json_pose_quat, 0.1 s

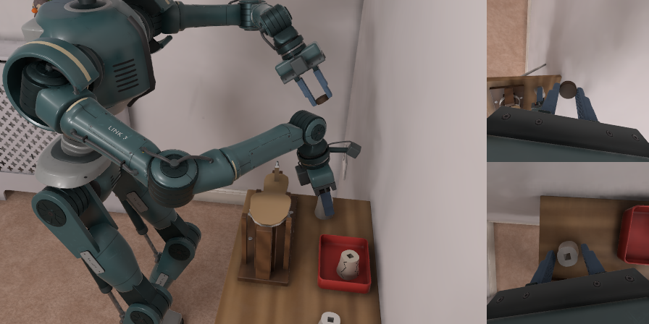R 594 -77 895, 25 9 -96, 38 -93 1, 50. L 546 110 1066, 59 -14 -80, 81 17 56, 31. Base. Camera 627 -955 1594, -21 80 -56, 97 25 0
{"right": {"position": [0.594, -0.077, 0.895], "rotation": [0.022, -0.972, -0.190, -0.135], "gripper": 0.050}, "left": {"position": [0.546, 0.110, 1.066], "rotation": [0.279, 0.626, 0.713, 0.150], "gripper": 0.031}, "base": [0.000, 0.000, 0.000]}

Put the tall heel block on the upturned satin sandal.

{"right": {"position": [0.594, -0.077, 0.896], "gripper": 0.015}, "left": {"gripper": 0.015}}
